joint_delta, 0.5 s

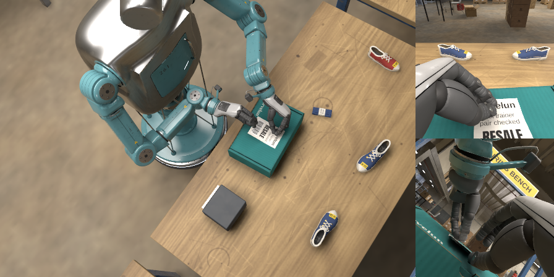R joints 33 18 -81 108 -63 -75 84, 461 13 913, 81 9 -57, 57 9 82, 21, tips 15 27 125, 21 62 125, 4 63 126. L joints 39 24 -50 107 11 -64 92, 548 38 904, 23 -61 -76, -94 -35 -1, 0, tips 15 -42 124, 22 -51 125, 4 -48 123. Torso joints 308. Base. Camera 799 -419 2398, -28 19 -94, 80 59 -12

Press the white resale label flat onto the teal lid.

R488504504572505473438497t500504500i500499500m500500500 L496500497494500502500500t500497499i500502499m500498502 B500500500
